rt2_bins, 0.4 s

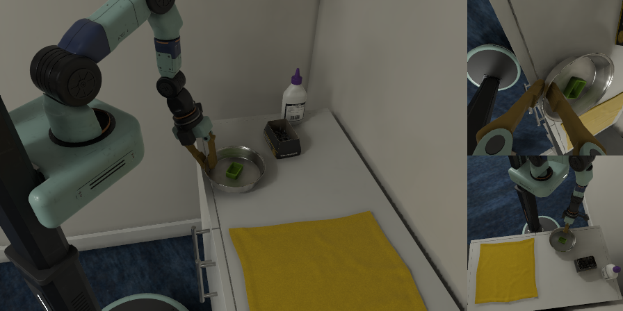R 305 -90 30, 9 -35 -93, 23 -91 36, 4. Camera -254 -553 679, 62 43 -65, 57 -82 0

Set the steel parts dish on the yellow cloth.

0 127 128 140 109 124 128 255
